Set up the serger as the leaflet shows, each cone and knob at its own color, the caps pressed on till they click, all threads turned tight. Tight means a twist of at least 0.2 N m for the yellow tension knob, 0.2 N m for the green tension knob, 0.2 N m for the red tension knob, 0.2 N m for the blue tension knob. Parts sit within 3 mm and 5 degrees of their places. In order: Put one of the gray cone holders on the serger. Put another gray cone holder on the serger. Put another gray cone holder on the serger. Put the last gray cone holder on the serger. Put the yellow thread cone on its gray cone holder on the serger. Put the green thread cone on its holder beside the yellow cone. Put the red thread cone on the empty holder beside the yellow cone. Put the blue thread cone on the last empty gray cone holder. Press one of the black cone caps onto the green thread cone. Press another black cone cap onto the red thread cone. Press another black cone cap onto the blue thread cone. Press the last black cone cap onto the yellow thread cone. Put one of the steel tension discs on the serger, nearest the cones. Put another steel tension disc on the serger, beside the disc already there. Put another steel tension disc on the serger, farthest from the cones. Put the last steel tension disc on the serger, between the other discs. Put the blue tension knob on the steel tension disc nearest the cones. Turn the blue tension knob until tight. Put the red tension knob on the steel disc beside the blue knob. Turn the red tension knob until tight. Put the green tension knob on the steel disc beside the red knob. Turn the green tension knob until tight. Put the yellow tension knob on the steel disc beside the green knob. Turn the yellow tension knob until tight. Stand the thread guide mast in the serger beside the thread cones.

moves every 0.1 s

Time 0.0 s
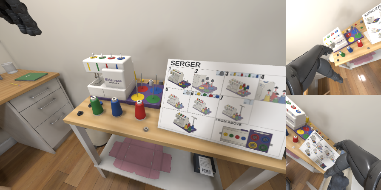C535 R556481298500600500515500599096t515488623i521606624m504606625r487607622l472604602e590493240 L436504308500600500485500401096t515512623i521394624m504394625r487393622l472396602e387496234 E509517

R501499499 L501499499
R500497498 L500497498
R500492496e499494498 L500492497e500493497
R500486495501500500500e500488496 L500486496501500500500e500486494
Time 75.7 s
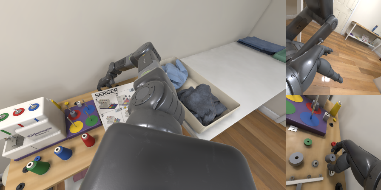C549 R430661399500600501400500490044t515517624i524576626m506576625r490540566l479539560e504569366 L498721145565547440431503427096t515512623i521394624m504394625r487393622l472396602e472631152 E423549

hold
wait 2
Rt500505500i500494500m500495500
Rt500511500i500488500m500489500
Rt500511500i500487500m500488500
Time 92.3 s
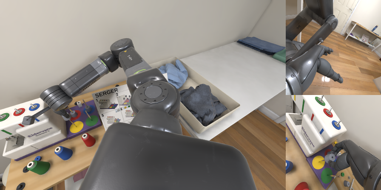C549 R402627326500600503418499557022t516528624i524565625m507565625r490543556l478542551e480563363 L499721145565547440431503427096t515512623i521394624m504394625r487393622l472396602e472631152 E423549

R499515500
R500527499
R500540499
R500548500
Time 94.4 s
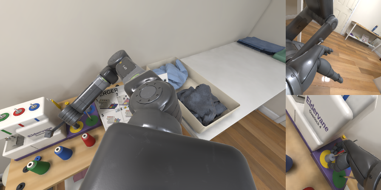C549 R402654326500600503418499557037t515521624i524574625m507573626r490541557l478541552e476574359 L499721145565547440431503427096t515512623i521394624m504394625r487393622l472396602e472631152 E423549

R499477500r500499504l501497504
R499461500i499499500m500501500r500500503l501498504
R499449499r500500502l501499504e507477508
R499441500500497500500r500500502e508472508
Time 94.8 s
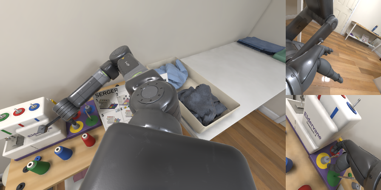C549 R402640326500600503418498557044t515517624i524576625m507577626r490540562l479539558e479569362 L499721145565547440431503427096t515512623i521394624m504394625r487393622l472396602e472631152 E423549

R501441501500494499500r500500502
R504444504500488499500r500500502l500500501
R507447508500483500500r500500502
R512453514499480500500r500500502
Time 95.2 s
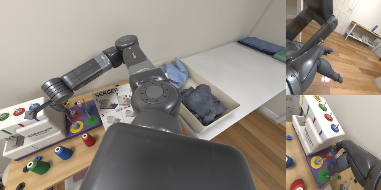C549 R403618328500600503410498544044t515517624i523576625m507577626r490540565l478539559e487559365 L499721145565547440431503427096t515512623i521394624m504394625r487393622l472396602e472631152 E423549

R516461518499480500500
R519469522500480500500
R521476524500480500500
R522482526500480499500
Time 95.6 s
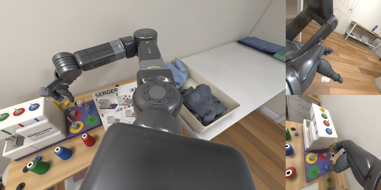C549 R410605336499600502402499519044t515517624i523576625m507577626r490540566l478539560e504554368 L499721145565547440431503427096t515512623i521394624m504394625r487393622l472396602e472631152 E423549

R523486527500480499500
R523491526500479500500
R523494526500479500500
R522497526500479500500
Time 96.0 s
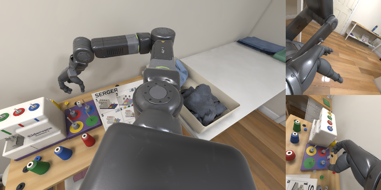C549 R420601346498600501400499491044t515517624i523576625m507577626r490540566l478539560e520553367 L498721145565547440431503427096t515512623i521394624m504394625r487393622l472396602e471631152 E423549

R522499526500480499500
R522503526500479499500
R521505524500479499500
R521509524500479499500
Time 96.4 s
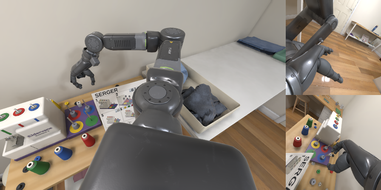C549 R429602357499600501407499464044t515517624i523576625m507577626r490540566l478539560e528553365 L498721145565547440431503427096t515512623i521394624m504394625r487393622l472396602e471631152 E423549

R520511523500479500500
R519516522500480500500
R518519521500479499500
R516524518500479499500
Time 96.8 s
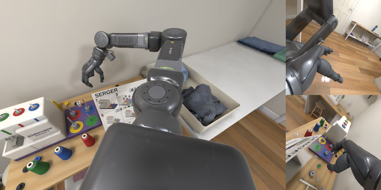C549 R437608366499600500420499440044t515517624i523576625m507577626r490540566l478539560e529553365 L498721145565547440431503427096t515512623i521394624m504394625r487393622l472396602e471631152 E423549

R514527517500479499500
R512530514501480500500
R511533512501479500500
R509536510501479500500
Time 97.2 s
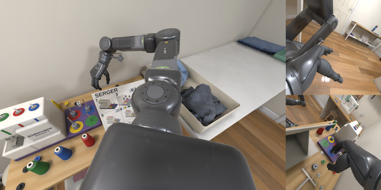C549 R443619372499600500439499421044t515517624i523576625m507577626r490540566l478539560e524554366 L498721145565547440431503427096t515512623i521394624m504394625r487393622l472396602e471631152 E423549

R507539509500479499500
R505541507500480499500
R504544505500480499500
R503548503501480500500e465511502
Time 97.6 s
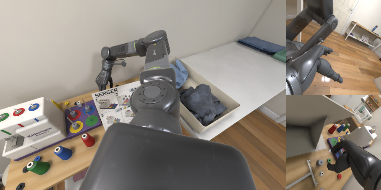C549 R445636375500600499463499407044t515517624i523576625m507577626r490540566l478539560e513557367 L498721145565547440431503427096t515512623i521394624m504394625r487393622l472396602e471631152 E423549

R502550502501481500500
R500541502501486500500
R500530500500492500500
R499515500
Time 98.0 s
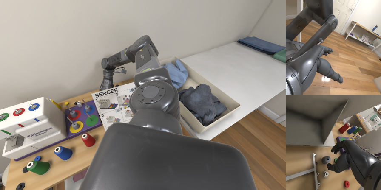C549 R447652376500600499482499402044t515517624i523576625m507577626r490540566l478539560e501563367 L499721145565547440431503427096t515512623i521394624m504394625r487393622l472396602e472631152 E423549

R499505499501499500500
hold
hold
hold
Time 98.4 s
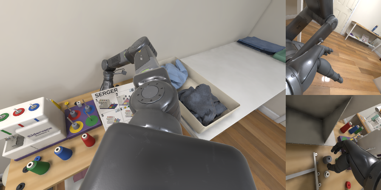C549 R446654376500600500483500401044t515517624i523576625m507577626r490540566l478539560e500563367 L499721145565547440431503427096t515512623i521394624m504394625r487393622l472396602e472631152 E423549

hold
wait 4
R498510500
R498520500
R498522499
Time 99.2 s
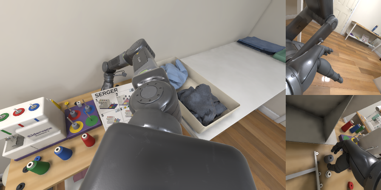C549 R446659376500600500483500401044t515517624i523576625m507577626r490540566l478539560e498565366 L498721145565547440431503427096t515512623i521394624m504394625r487393622l472396602e472631152 E423549

R498514500
hold
R500501500500500500500
hold
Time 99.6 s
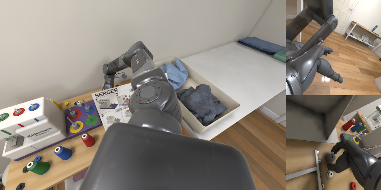C549 R446661376500600500483500401044t515517624i523576625m507577626r490540566l478539560e496568366 L499721145565547440431503427096t515512623i521394624m504394625r487393622l472396602e472631152 E423549

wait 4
R499499499
hold
R498499498
hold
hold
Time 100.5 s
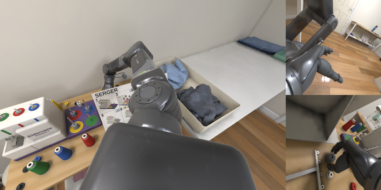C549 R446661376500600500483500401044t515517624i523576625m507577626r490540566l478539560e496568366 L498721145565547440431503427096t515512623i521394624m504394625r487393622l472396602e472631152 E423549

hold
Rt500503500i500498500m500496500
Rt500508500i500492500m500491500
Rt500512500i500488500m500487500
Rt500511500i500488500m500489500
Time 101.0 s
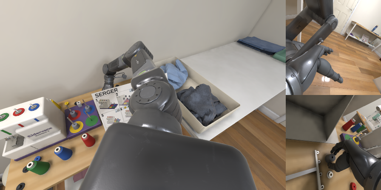C549 R446661376500600500483500401030t515524624i523569625m507568626r490540566l478539560e496568366 L498721145565547440431503427096t515512623i521394624m504394625r487393622l472396602e472631152 E423549

Rt500508500i500495500
Rt500504499i500498499m499497498
Rt501515495i499494497m499493496r500500498l500500498
Rt502525491i498488496m499488494r500500497l501500497
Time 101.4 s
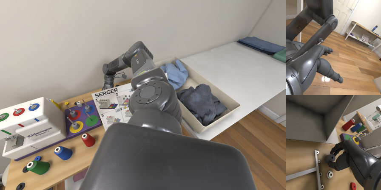C549 R446661376500600500483500401024t515526625i524565625m506565625r490540566l478539559e496568366 L498721145565547440431503427096t515512623i521394624m504394625r487393622l472396602e472631152 E423549

R499498500t503528490i498487496m499487494r500500497
R499489499i498486496m500486494r500500497l501501497
R499477499r500500497
R499461499t502527490r500500497l500500498
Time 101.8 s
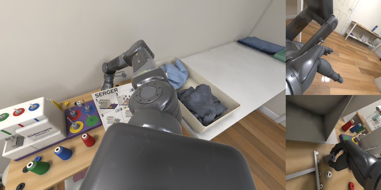C549 R446658375500600500483500401022t516527624i524565625m507565625r490540561l479540555e498566366 L499721145565547440431503427096t515512623i521394624m504394625r487393622l472396602e472631152 E423549

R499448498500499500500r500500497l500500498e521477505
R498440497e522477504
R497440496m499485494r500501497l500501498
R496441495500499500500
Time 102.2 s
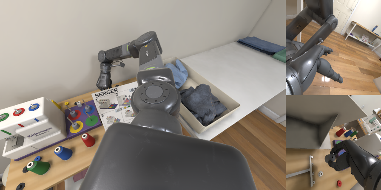C549 R445636375500600500484500401022t515528624i524565625m507565625r490540558l479540553e507557368 L498721145565547440431503427096t515512623i521394624m504394625r487393622l472396602e471631152 E423549

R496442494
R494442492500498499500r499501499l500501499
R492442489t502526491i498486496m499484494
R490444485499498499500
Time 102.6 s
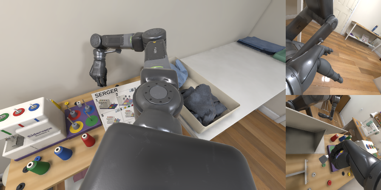C549 R443614372500600500486500401000t516547618i522555623m506553621r490541557l478541552e512554368 L498721145565547440431503427096t515512623i521394624m504394625r487393622l472396602e471631152 E423549

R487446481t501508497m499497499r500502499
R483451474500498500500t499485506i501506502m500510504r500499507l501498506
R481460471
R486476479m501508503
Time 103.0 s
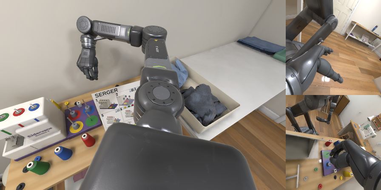C549 R438594363500600500488500401007t516537623i523559625m506559624r490541562l479540556e509552368 L498721145565547440431503427096t515512623i521394624m504394625r487393622l472396602e471631152 E423549

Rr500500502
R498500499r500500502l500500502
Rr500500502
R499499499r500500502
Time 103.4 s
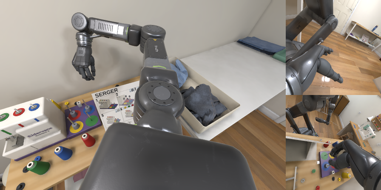C549 R437593361500600500488500401014t515532624i523561625m507562625r490540565l479539559e508551368 L498721145565547440431503427096t515512623i521394624m504394625r487393622l472396602e471631152 E423549

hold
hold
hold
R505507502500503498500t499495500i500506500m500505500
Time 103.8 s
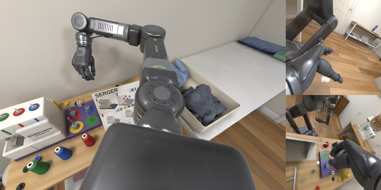C549 R437592361500600500488500401014t516532624i523561625m507562625r490540566l479539559e509551368 L498721145565547440431503427096t515512623i521394624m504394625r487393622l472396602e471631152 E423549

R513515505500507496500t499489500i500511500m500511500
R521524508499512494500t500485500i500515500m500515500
R526528509498516492500
R526530510497518491500
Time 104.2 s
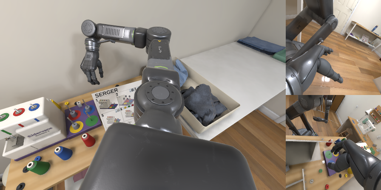C549 R444601364507600498474500403042t515518625i523575625m507576625r490540566l479539559e516553367 L498721145565547440431503427096t515512623i521394624m504394625r487393622l472396602e471631152 E423549

R525529510497519491500
R524527509497518491500
R524527509496518491500
R525529510495519492500
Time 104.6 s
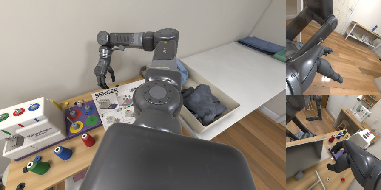C549 R455612367518598490451500413046t515516624i523577625m507578625r490540566l479539559e524554366 L498721145565547440431503427096t515512623i521394624m504394625r487393622l472396602e471631152 E423549

R526530511495519492500
R530534512495517493500
R534539513496513494500
R536543513497508497500
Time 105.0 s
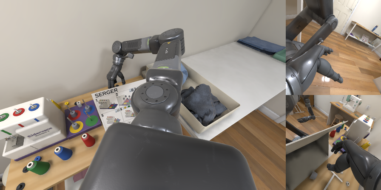C549 R467626372524595479432500426046t515516624i523577625m507578625r490540566l479539559e529553365 L498721145565547440431503427096t515512623i521394624m504394625r487393622l472396602e471631152 E423549

R536544513
R534546512
R530546511
R521539507
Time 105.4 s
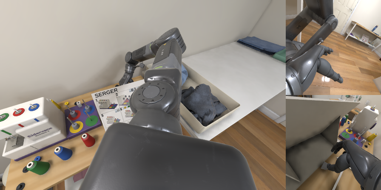C549 R481644377524594476430499429046t515516624i523577625m507578625r490540566l479539559e527554365 L498721145565547440431503427096t515512623i521394624m504394625r487393622l472396602e471631152 E423549

R511528504
R503514501
R500505500
R499500499
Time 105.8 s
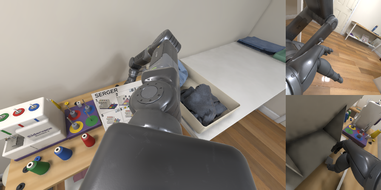C549 R484652378523594477430500428046t515516624i523577625m507578625r490540566l479539559e523556366 L498721145565547440431503427096t515512623i521394624m504394625r487393622l472396602e471631152 E423549

hold
hold
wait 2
R499504499
R499509499
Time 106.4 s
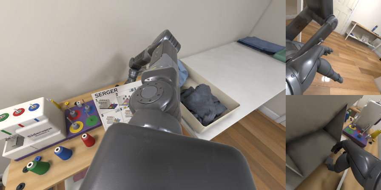C549 R484653378524594477430500428046t515516624i523577625m507578625r490540566l479539559e522556366 L498721145565547440431503427096t515512623i521394624m504394625r487393622l472396602e471631152 E423549

R499513499501500499500
R498513499
R498516499
R499518499
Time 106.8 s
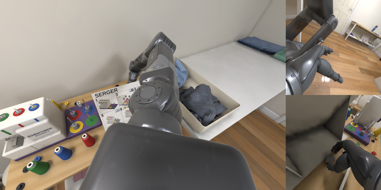C549 R484659378524594477430501428046t515516624i523577625m507578625r490540566l479539559e518559367 L498721145565547440431503427096t515512623i521394624m504394625r487393622l472396602e471631152 E423549

R499518500
R499515499
R499509499
hold
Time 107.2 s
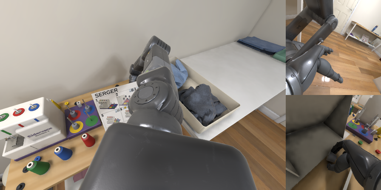C549 R484664378524594477430501428046t515516624i523577625m507578625r490540566l479539559e514562367 L498721145565547440431503427096t515512623i521394624m504394625r487393622l472396602e471631152 E423549

hold
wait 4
Rt500506500i500495500m500495500
Rt500512500i500490500m500489500
Rt500513500i500489500m500488500
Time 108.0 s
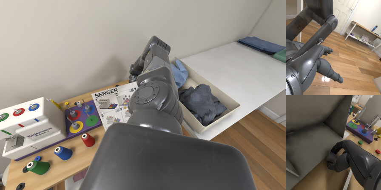C549 R484664378524594478430501428036t515521625i523572625m507573625r490540566l479539559e514562367 L498721145565547440431503427096t515512623i521394624m504394625r487393622l472396602e471631152 E423549

Rt500511500i500489500m500489500
Rt500505498i500499499m500500499
Rt501515495i499495498m499497497r500500497l500500498
Rt503525491i498491496m499492495l501500497
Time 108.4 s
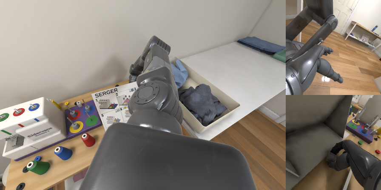C549 R484664378524594478430501428028t515526624i524570625m507568625r490540565l478539559e514562367 L498721145565547440431503427096t515512623i521394624m504394625r487393622l472396602e471631152 E423549

Rt503523493i498488497m499490496r500500497
Rt503523493i498485496m500488496r500500497l501501498
Rl501500498
Rr500500497l500500498
